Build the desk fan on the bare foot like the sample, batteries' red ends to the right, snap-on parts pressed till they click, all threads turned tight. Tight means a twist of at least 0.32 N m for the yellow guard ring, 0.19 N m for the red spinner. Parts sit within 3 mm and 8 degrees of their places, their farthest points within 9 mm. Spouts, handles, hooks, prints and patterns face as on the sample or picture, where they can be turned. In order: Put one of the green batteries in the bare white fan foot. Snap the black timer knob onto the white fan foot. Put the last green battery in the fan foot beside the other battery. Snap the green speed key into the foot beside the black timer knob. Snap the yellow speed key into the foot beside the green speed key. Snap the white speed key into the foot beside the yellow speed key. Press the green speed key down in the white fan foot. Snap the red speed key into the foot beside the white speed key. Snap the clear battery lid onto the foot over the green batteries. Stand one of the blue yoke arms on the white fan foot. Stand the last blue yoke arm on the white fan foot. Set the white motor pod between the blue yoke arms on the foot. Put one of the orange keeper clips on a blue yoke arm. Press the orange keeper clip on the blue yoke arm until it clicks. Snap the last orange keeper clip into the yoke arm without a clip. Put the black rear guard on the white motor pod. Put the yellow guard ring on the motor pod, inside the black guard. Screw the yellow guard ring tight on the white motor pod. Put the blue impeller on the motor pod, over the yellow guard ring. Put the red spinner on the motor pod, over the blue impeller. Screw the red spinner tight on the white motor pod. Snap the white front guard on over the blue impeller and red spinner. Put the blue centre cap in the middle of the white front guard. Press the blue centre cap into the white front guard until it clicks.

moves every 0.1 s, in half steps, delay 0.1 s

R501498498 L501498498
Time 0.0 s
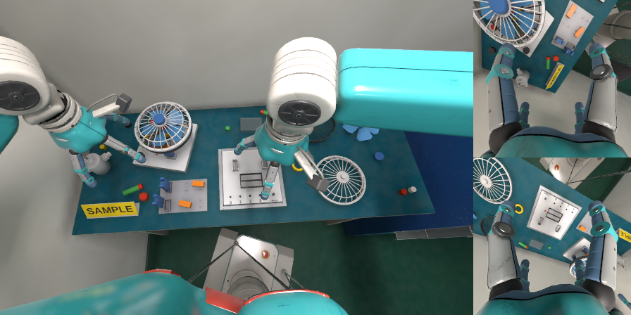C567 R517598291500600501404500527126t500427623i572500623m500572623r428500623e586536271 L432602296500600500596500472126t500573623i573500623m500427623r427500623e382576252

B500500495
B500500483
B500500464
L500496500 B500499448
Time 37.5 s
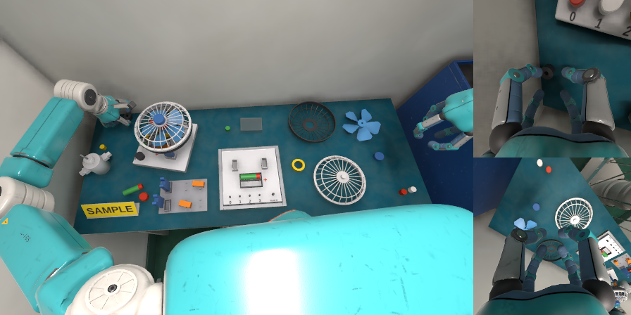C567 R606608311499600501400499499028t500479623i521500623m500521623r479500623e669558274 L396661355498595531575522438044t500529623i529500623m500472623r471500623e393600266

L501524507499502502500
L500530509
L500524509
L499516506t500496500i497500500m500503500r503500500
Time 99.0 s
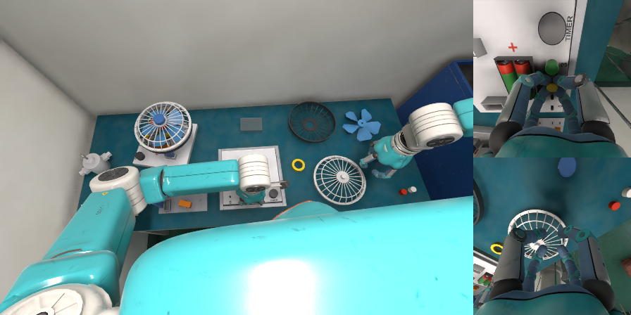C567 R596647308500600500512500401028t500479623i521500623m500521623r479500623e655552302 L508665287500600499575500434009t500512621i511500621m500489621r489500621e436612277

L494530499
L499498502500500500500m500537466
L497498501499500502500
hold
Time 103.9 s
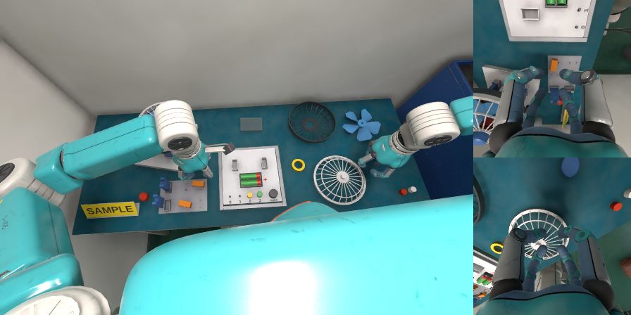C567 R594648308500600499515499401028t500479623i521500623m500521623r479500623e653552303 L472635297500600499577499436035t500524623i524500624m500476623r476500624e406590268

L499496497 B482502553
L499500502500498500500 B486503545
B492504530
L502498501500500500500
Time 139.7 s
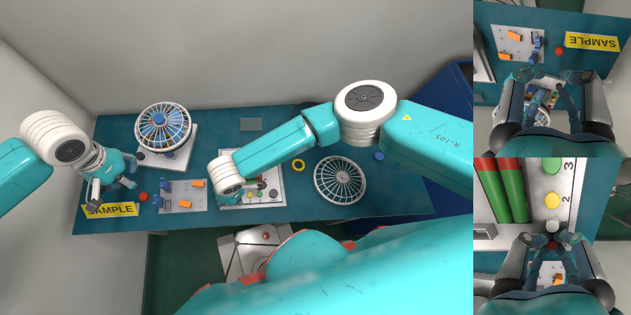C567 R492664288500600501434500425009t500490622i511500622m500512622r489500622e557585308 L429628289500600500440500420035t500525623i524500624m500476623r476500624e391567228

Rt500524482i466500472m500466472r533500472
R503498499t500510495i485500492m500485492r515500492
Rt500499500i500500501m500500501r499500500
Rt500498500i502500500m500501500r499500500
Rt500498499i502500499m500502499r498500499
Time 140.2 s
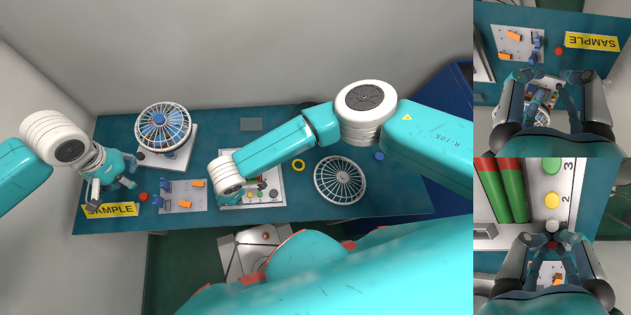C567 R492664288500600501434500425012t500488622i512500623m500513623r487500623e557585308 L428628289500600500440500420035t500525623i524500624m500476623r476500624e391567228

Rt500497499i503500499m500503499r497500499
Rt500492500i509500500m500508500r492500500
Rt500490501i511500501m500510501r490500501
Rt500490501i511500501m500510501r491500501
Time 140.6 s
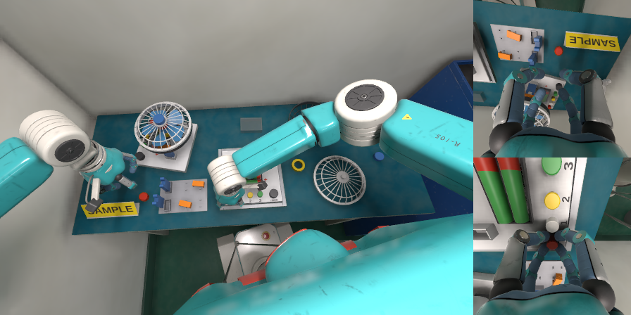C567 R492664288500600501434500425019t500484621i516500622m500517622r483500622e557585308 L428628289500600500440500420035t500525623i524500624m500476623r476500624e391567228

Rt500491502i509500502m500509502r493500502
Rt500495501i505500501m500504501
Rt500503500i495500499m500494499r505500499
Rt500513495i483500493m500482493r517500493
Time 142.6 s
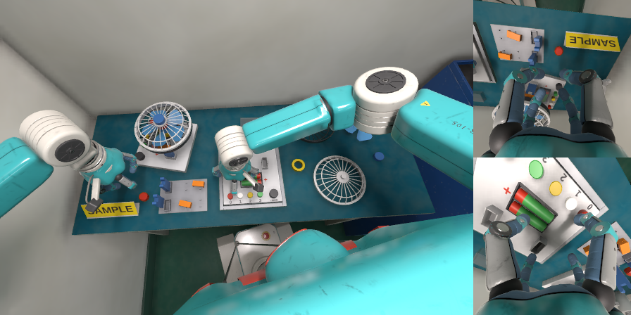C567 R496656303500600503401499511087t500449623i550500623m500550623r450500623e565583314 L428628289500600500440500420035t500525623i524500624m500476623r476500624e391567228

R510498534501594503500
R510498534501594503500
R510498539503594504500
R512498547503592504500
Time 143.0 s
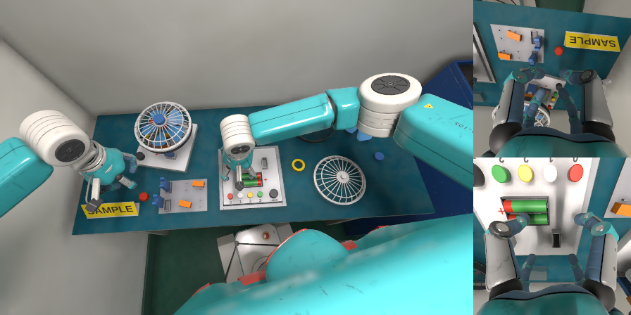C567 R498656310500600504431497572088t500449623i551500623m500550623r449500623e569587314 L428628289500600500440500420035t500525623i524500624m500476623r476500624e391567228

R519498568503574504500e521500508
R525500591501550503500
R529498611502526501500
R531500616
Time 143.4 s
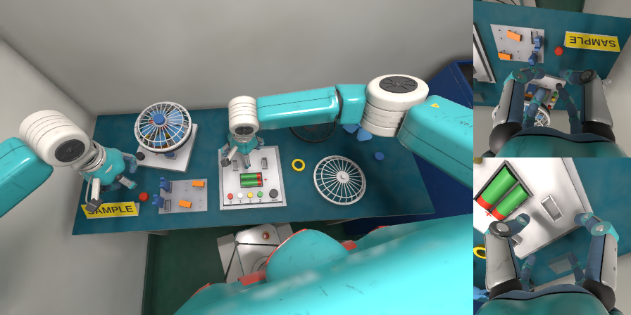C567 R502656322500600505475495597088t500449623i551500623m500551623r449500623e573587315 L428628289500600500440500420035t500525623i524500624m500476623r476500624e391567228

R528502608
R523506592
R514510561
R508512533
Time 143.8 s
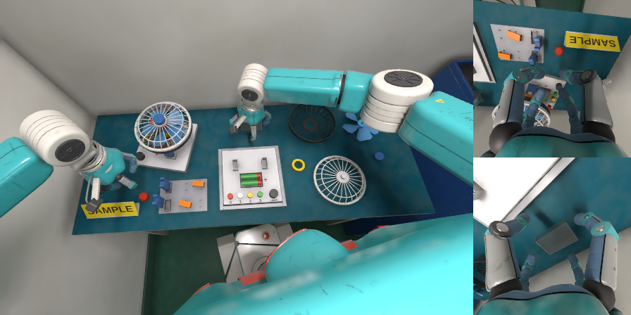C567 R509658348500600505483495598088t500449623i551500623m500551623r449500623e572585316 L429628289500600500440500420035t500525623i524500624m500476623r476500624e391567228

R505508512
hold
hold
hold
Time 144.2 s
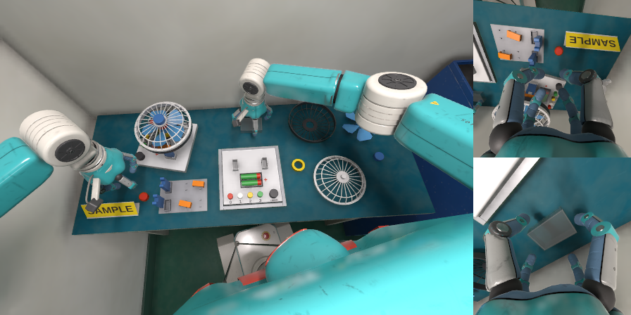C567 R510660353500600505482495598088t500449623i551500623m500551623r449500623e570586315 L429628289500600500440500420035t500525623i524500624m500476623r476500624e391567228

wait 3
R499504497
R499510497
R501522498
R500528500
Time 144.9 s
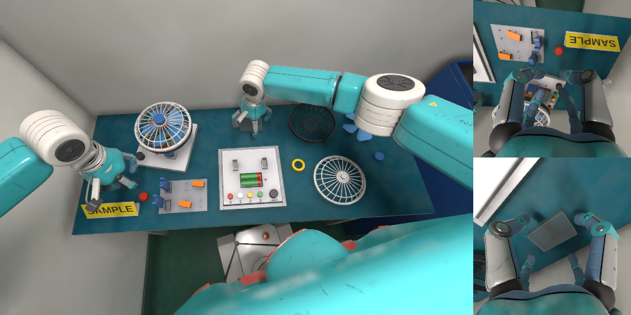C567 R510661353500600506483494598088t500449623i551500623m500551623r449500623e569586314 L428628289500600500440500420035t500525623i524500624m500476623r476500624e391567228

R500524500
R501516498t500505500i496500500m500496500r504500500
R501506498t500513500i488500500m500489500r511500500
Rm500488500r512500500
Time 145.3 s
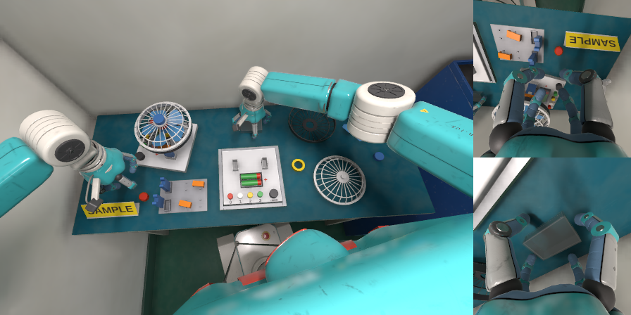C567 R510667353500600506482495598087t500450623i550500623m500550623r450500623e566589312 L428628289500600500440500420035t500525623i524500624m500476623r476500624e391567228

Rt500511500i488500500m500488500r512500500
Rt500504500i499500500m500492500r501500500
Rt500507498i486500497m500489497r514500497
Rt500518493i468500490m500474490r532500490
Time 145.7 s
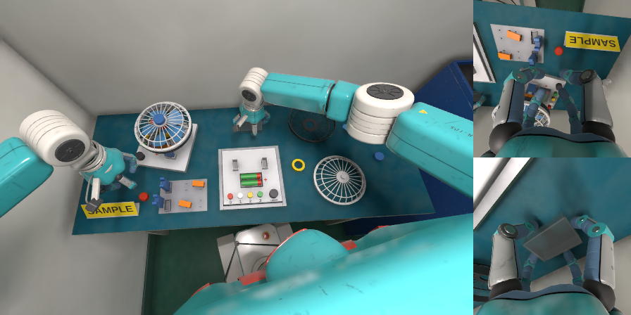C567 R510667353500600506482495598060t500464624i544500624m500537624r456500624e566589311 L428628289500600500440500420035t500525623i524500624m500476623r476500624e391567228

Rt500528487i453500478m500462479r547500478
R501498498t500526487i450500474m500463478r550500474
hold
Rt500524488i451500475r549500475
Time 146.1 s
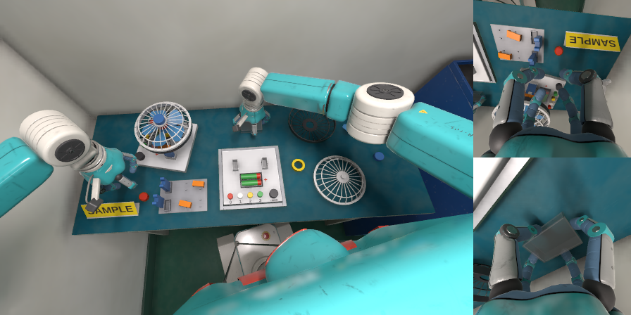C567 R510667353500600506482494598046t500471621i542500623m500530621r458500623e566589311 L428628289500600500440500420035t500525623i524500624m500476623r476500624e391567228

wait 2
R501484498
R501468498
R501450494500490500500
R500440487498476499500e528470528
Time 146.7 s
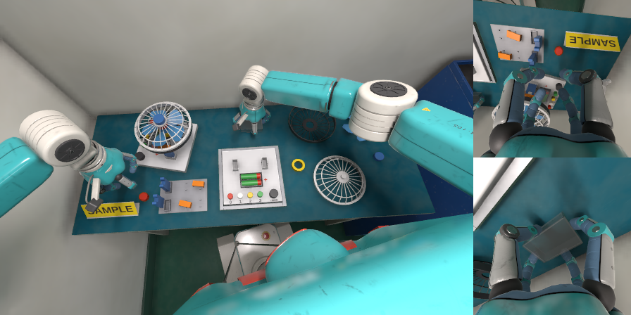C567 R510664353500600506482494598046t500471621i542500623m500530621r458500623e568588313 L428628289500600500440500420035t500525623i524500624m500476623r476500624e391567228

R500448473499458497500
R500466460497440496500
R501482453497432496500
R498488459497430496500
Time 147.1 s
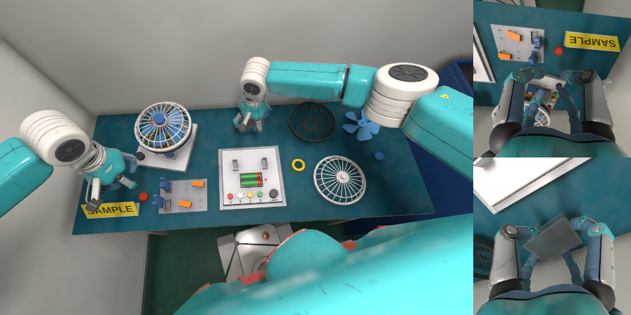C567 R509655347500600505454496589046t500471621i542500623m500530621r458500623e574583318 L428628289500600500440500420035t500525623i524500624m500476623r476500624e391567228

R499492462496428498500
R500492464496428498500
R501494467498428499500e508490506
R500494469498428499500
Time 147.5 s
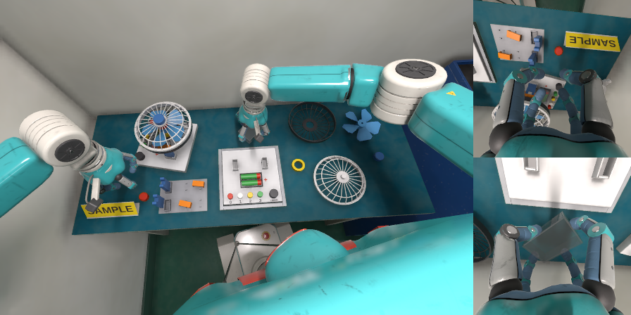C567 R509653339500600502415499553046t500471621i542500623m500530621r458500623e577582319 L428628289500600500440500420035t500525623i524500624m500476623r476500624e391567228

R500496469498428499500
R500498469496428498500
R499496470498428499500
R498496470497428501500
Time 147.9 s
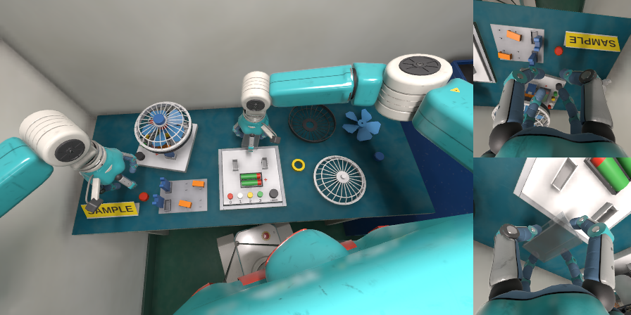C567 R509653333500600501400500502046t500471621i542500623m500530621r458500623e578581320 L428628289500600500440500420035t500525623i524500624m500476623r476500624e391567228

R499496470497428501500
R500496469497428501500e498490504
R500496469497428501500e498488504
R499496470499428502500e499492502
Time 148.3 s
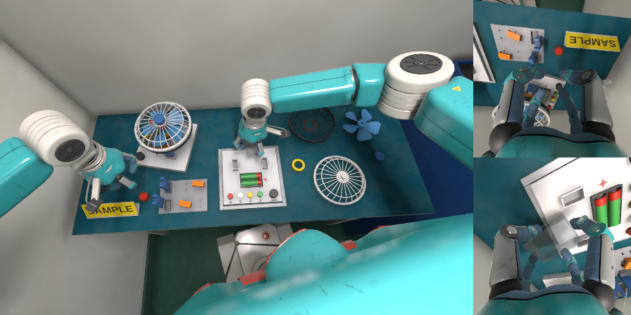C567 R509653326500600499413500450046t500471621i542500623m500530621r458500623e578579320 L429628289500600500440500420035t500525623i524500624m500476623r476500624e391567228

R500498469499428502500e499494502
R501498467497428501500
R500498464497428501500i451501475m500464479r549501475
R499496462498428504500i451501475r549501475
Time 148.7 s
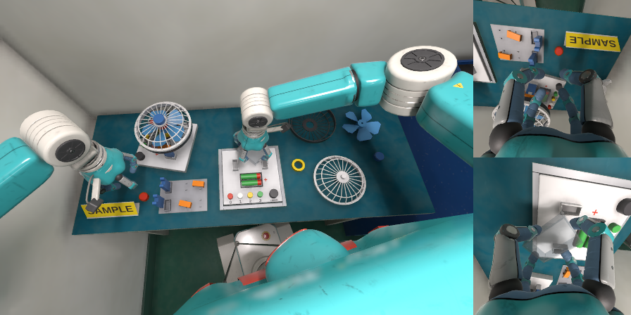C567 R509653321500600498445498416046t500471621i542500623m500530621r458500623e578578321 L429628289500600500440500420035t500525623i524500624m500476623r476500624e391567228

R499496457498428504500t500523489i451501475r549501475
R500498451498430504500i451501475r549501475
R498500443496442503500i451501475r549501475
R498502438497456501500i451501475r549501475
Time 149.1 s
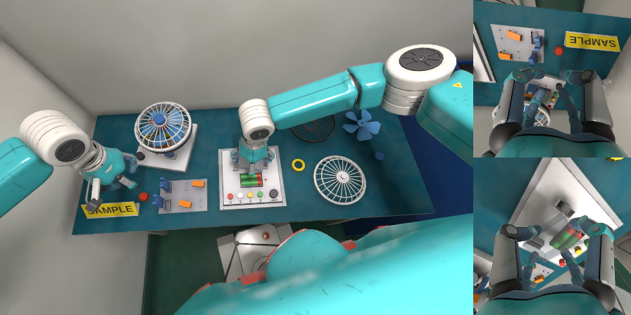C567 R508653311500600496502496400046t500471621i542500623m500530621r458500623e577577321 L429628289500600500440500420035t500525623i524500624m500476623r476500624e391567228

R499508453500476500500i451502475r549502475
R501512471i451502475r549502475
R500508487i451502475r549502475
Ri451502475r549502475
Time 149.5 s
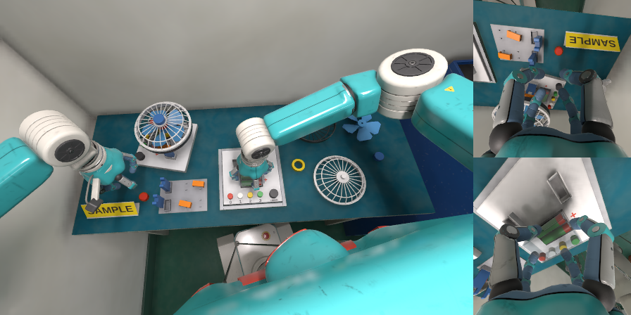C567 R508655301500600496523496403046t500471621i542500623m500530621r458500623e575579319 L428628289500600500440500420035t500525623i524500624m500476623r476500624e391567228

R501498498i451502474r549502474
Ri451502474r549502474
Ri451502474r549502474
Ri451502475r549502475
Ri451502475r549502475
Ri451502474r549502474
Ri451502474r549502474
Ri451502474r549502474
Ri451502474r549502474
R500498500499500502500i451502474r549502474
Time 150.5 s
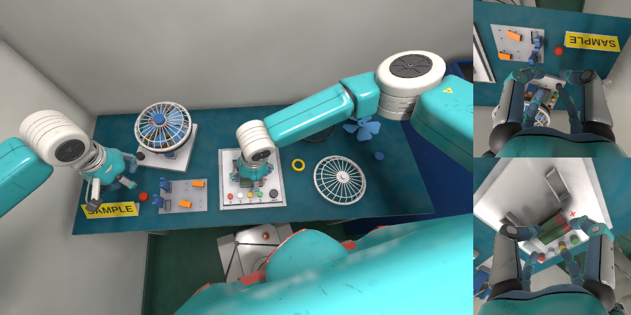C567 R508655301500600495522495403046t500471621i542500623m500530621r458500623e575579319 L428628289500600500440500420035t500525623i524500624m500476623r476500624e391567228

R502500501496502503500i451502474r549502474
R504506502494502504500i451502474r549502474
R504510502492504503500i451502474r549502474
R504510502i451502474r549502474
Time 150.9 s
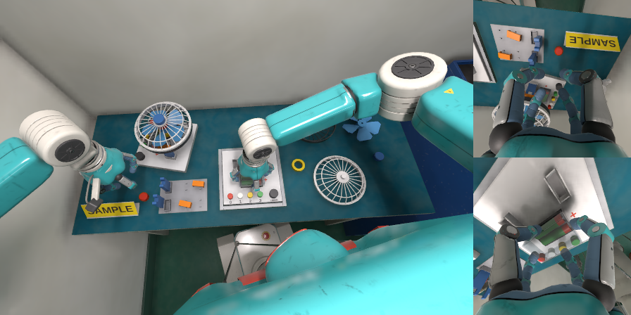C567 R508656301499600493522493403046t500471621i542500623m500530621r458500623e576580319 L428628289500600500440500420035t500525623i524500624m500476623r476500624e391567228

R502508501i451502474r549502474
Ri451502474r549502474
Ri451502474r549502474
Ri451502474r549502474
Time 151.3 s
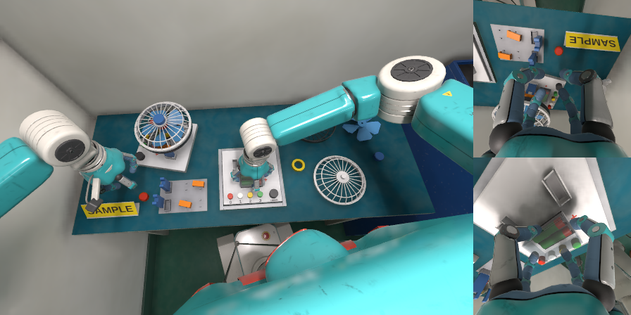C567 R509658301498600491520491402046t500471621i542500623m500530621r458500623e577582319 L428628289500600500440500420035t500525623i524500624m500476623r476500624e391567228

Ri451502474r549502474
Ri451502474r549502474
R501502498i451502474r549503474
R501506498i451503474r549503474
R501508498499500502500i451503474r549503474
R501508498i451503474r549503474
R501508498500500500500i451503474r549503474
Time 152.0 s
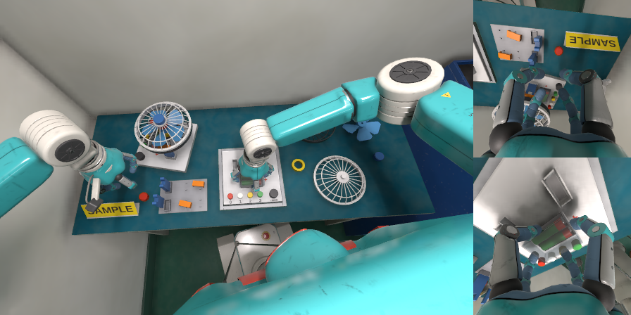C567 R509659301498600491520491402046t500471621i542500623m500530621r458500623e577583319 L428628289500600500440500420035t500525623i524500624m500476623r476500624e391567228

R501508498i451503474r549503474
R503510499i451503475r549503475
R503510499i451503474r549503474
R503510499i451503474r549503474
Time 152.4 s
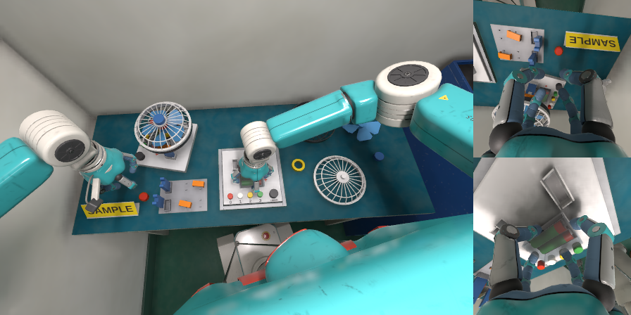C567 R509661301498600490520491403046t500471621i542500622m500530621r458500623e577584318 L428628289500600500440500420035t500525623i524500624m500476623r476500624e391567228

R502514501t500523490i451503475r549503474
R504516500i452503475r549503474
R504520500i452503476r549503474
R506524501t500524488r549500476
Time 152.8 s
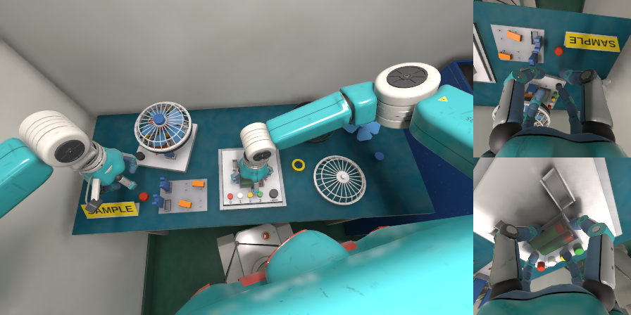C567 R509662301498600491520492402045t500471621i542500622m500530621r458500623e577584318 L429627289499600500440500420035t500525623i524500624m500476623r476500624e391567228

R506526501e500510496
R506530501
R506534501
R499498502500500500500
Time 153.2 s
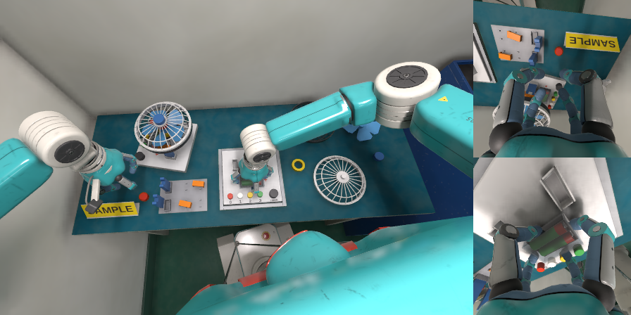C567 R509663301498600492520492402045t500471620i542500621m500530621r458500623e576584318 L429627289499600500440500420035t500525623i524500624m500476623r476500624e391567228

hold
R499502502
hold
hold
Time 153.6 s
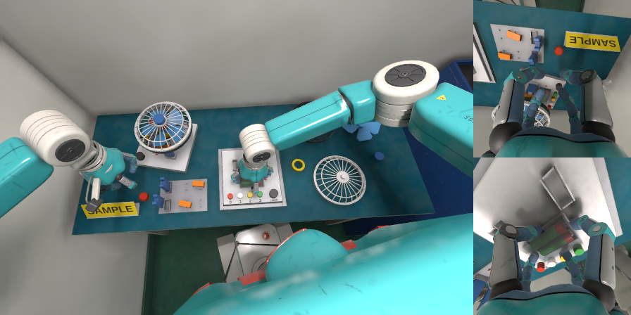C567 R509662301498600492520493402045t500471620i542500622m500530621r458500623e576584318 L429628289500600500440500420035t500525623i524500624m500476623r476500624e391567228

hold
R499500502t500518493i461500486m500471486r539500485 L502492501
Rt500506498i486500498m500489497r515500498 L506490501
Rt500499500i500500501m500501500r499500500 L518504505500502500500
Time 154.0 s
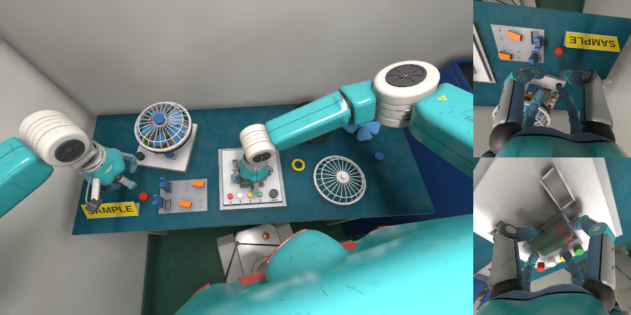C567 R509662301498600492520493402046t500471620i542500622m500530621r458500623e576584318 L429627289500600500440500420035t500525623i524500624m500476623r476500624e391567228

R499500502t500498500i501500500m500502500r498500500 L529524508500504500500
Rt500497500i502500500m500502500r497500500 L540548514500506500500
Rt500496500i503500500m500503500r497500500 L546564515500510500500
Rt500485502i511500500m500517500r490500500 L545566514500510500500
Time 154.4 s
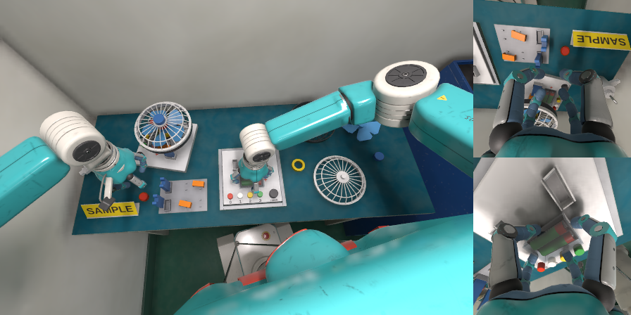C567 R508663301498600492520492402052t500469620i545500622m500533622r455500623e576584318 L434632291500600500438500421035t500525623i524500624m500476623r476500624e393572232

R500494500t500485503i511500501m500520501r493500500 L537558510500506500500
R501484498t500488502i505500501m500513501r497500500 L522542505
R503474499t500494501i498500500m500504500r502500500 L511526501502502501500
R512472508i495500500r502500500 L503510499
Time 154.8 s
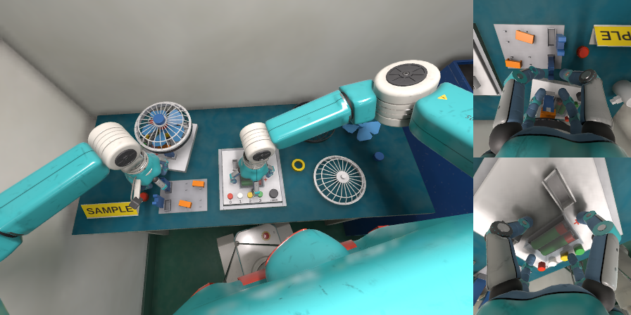C567 R508662302498600492520492402081t500455623i554500623m500549623r448500623e576583318 L442644293500600499434499425035t500525623i524500624m500476623r476500624e398580237

R525476522500502500500t500505500m500496500r504500500
R546480541501512498500t500512500i490500500m500488500r511500500
R563484557501524498500t500510500i488500500m500487500r512500500
R575484565500542496500t500511500i488500500m500488500r512500500
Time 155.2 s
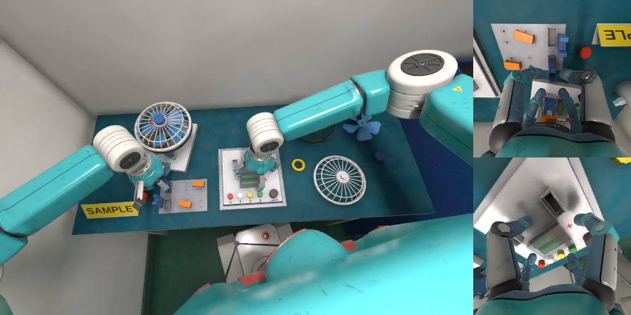C567 R514657306498600492517493402076t500457623i549500623m500546623r453500623e582580321 L442647294499600500434500425035t500525623i524500624m500476623r476500624e398581237

R579486569501560494500t500512500i488500500m500488500r512500500
R577486569503570495500t500512500i488500500m500488500r512500500
R575486565503576495500t500512500i488500500m500488500r512500500
R571488563503576495500t500505500i488500500m500493500r511500500e563482500
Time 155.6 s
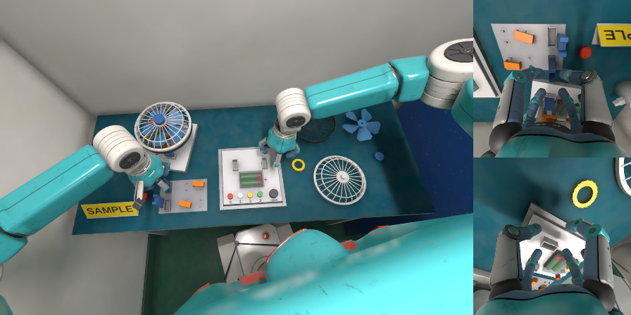C567 R530654321498600494476494403047t500471623i534500623m500531623r468500623e599577324 L442646293499600500434500425035t500525623i524500624m500476623r476500624e398581237

R571488563503578495500t500504500i495500500m500495500r506500500
R572486566505578496500i495500500m500496500r504500500
R575486565505574496500t500504499i496500499m500496499r504500498
R579486569504568497500t500507497i490500496m500490496r510500496
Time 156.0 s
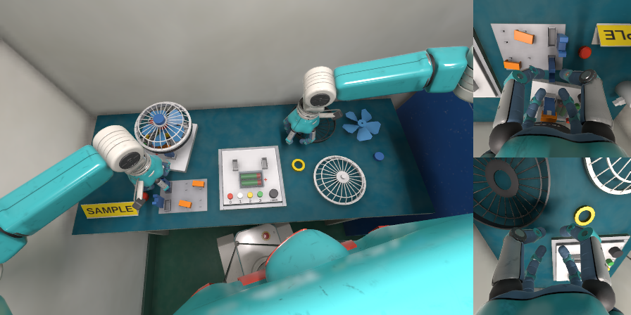C567 R546652335499600497427497432032t500478623i525500623m500523623r477500624e613573323 L442646293499600500434500425035t500525623i524500624m500476623r476500624e398581237

R580486572501556498500t500499500i498500500m500499500r501500500
R576486568501538498500t500497501i501500501m500502501r498500501
R565488558501520498500
R544492538
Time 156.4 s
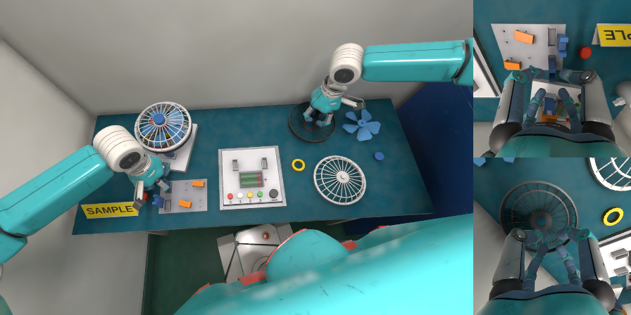C567 R563649350500600499405499468026t500480623i520500622m500519622r481500622e624570321 L442646293499600500434500425035t500525623i524500624m500476623r476500624e398581237

R527492523
R512494511502500501500
hold
R501498498
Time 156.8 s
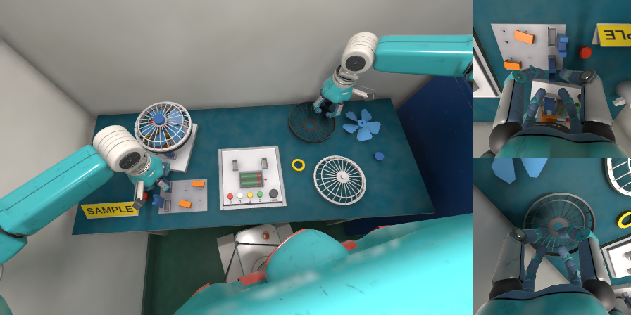C567 R569648357500600499404499470029t500478623i521500623m500521623r479500623e627569320 L442646293499600500434500425035t500525623i524500624m500476623r476500624e398581237

hold
hold
hold
L500506500
L500518500
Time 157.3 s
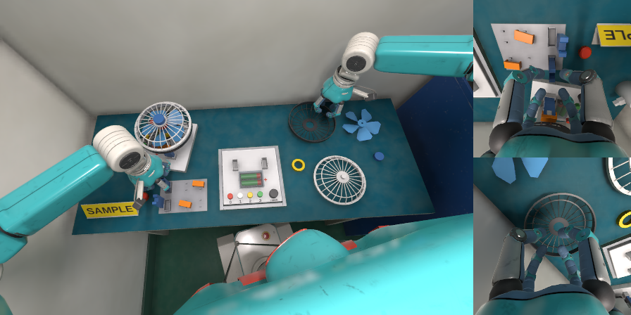C567 R570648357499600500404499471030t500478623i521500623m500521623r479500623e627569320 L442647294499600500434500425035t500525623i524500624m500476623r476500624e398581237

L500532500
L500542500
L501536498
L501524498t500495500i495500500m500504500r505500500
